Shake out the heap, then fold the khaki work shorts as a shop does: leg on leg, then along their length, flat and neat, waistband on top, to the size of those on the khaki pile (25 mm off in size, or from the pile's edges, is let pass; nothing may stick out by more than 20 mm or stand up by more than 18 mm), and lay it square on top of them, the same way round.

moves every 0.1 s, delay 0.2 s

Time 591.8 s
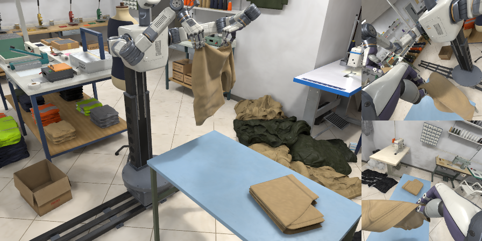C527 R526581621530594517550500413000t517540626i523553626m504548625r487547622l472549610e439590610 L565594674486599498598515514000t516467623i521453625m503456624r488453622l472412610e571579744

L494515492499498503500
L492520490499498504500
L490527487499497506500
L488530485498497507500
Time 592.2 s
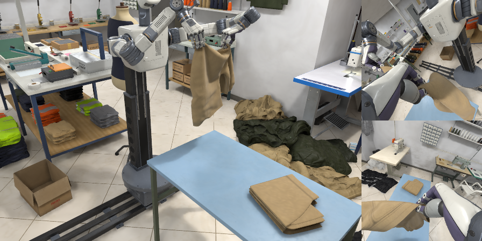C527 R526581620530594517550500413000t517540626i523553626m504548625r487547622l472549610e439590610 L564598672483599497597517516000t516467623i521453625m503456624r488453622l472412610e571580744

L488533483498496507500e503518498
L487533483498496507500e502518499
L487533483498496507500e502518496
L486534483498496507500e501521497
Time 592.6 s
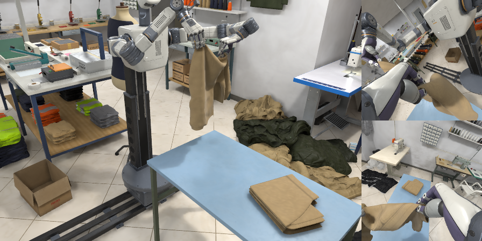C527 R526581620530594517550500413000t517540626i523553626m504548625r487547622l472549610e439590610 L560608667476597495595525519000t516467623i521453625m503456624r488453622l472412610e572588744

L487533483498496507500e500520496
L488534483498496507500
Re502500501 L488532483498496507500e498528493
L488532483498496507500e498530491
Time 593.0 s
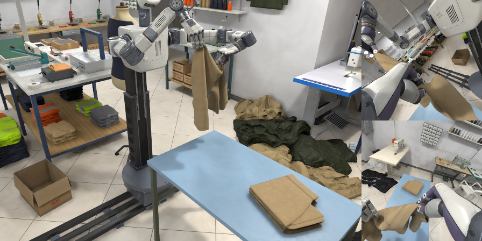C527 R526582620530594517550500413000t517540626i523553626m504548625r487547622l472549610e439590610 L554622659466594491591535523000t516467623i521453625m503456624r488453622l472412610e572595743

L488530485499497507500e496526494
L490526488499497505500
L492519490499498504500
L495515493499498503500
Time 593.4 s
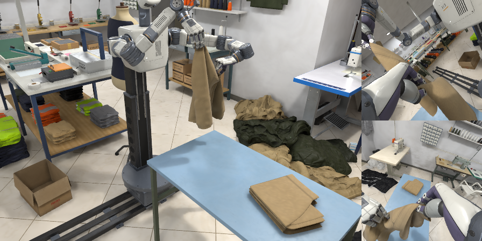C527 R526581621530594517550500414000t517540626i523553626m504548625r487547622l472549610e439590610 L549634653458590487586544526000t516467623i521453625m503456624r488453622l472412610e572605740

L497508496
hold
hold
hold
